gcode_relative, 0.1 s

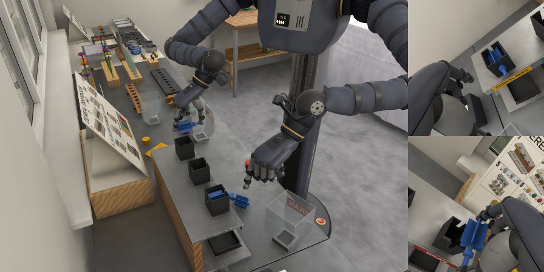R 504 -152 270, 2 1 -100, 87 -49 1, 52, tips 15 3 125, 16 95 127, 6 45 63, -10 42 56, -22 42 51. L 587 180 263, 2 0 -100, -89 45 -2, 65, tips 15 7 124, 15 -102 125, 6 -43 74, -10 -40 66, -21 -39 60. Base. Camera 1151 461 819, -63 -54 -56, -62 78 -5

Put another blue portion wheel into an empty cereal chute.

T1 G91 G1 X4.7 Y0.7 Z-4.6 A-0.3 B0.0 C0.1 S36.1
T2 G91 G1 X0.0 Y0.0 Z0.0 A0.0 B0.0 C0.0 S65.1
